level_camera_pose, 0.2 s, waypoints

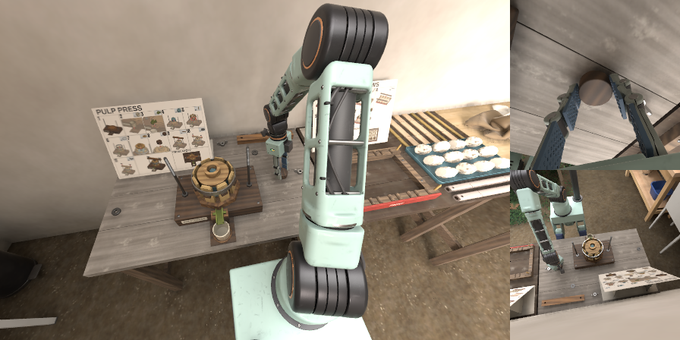R 118 632 508, 17 98 -12, 56 0 83, 46. Base. Camera 669, 0 78 63, 100 0 0
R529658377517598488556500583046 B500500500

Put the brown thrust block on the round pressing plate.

R529658377517598488556500583036
